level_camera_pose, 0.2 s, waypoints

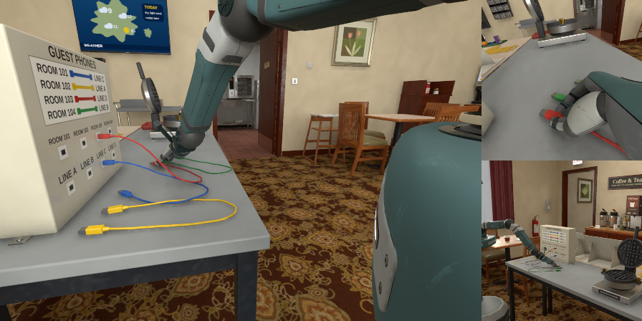R -287 229 760, -76 64 12, 17 1 99, 1, tips 15 37 124, 16 61 125, 7 44 66. Base. Camera 1023, 0 28 96, 100 0 0
R428557440424564512517501599001t500500500i500500500m500500500 B500500500

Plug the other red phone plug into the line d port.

R428551439425564513517501599000t501509497i502490496m500500497
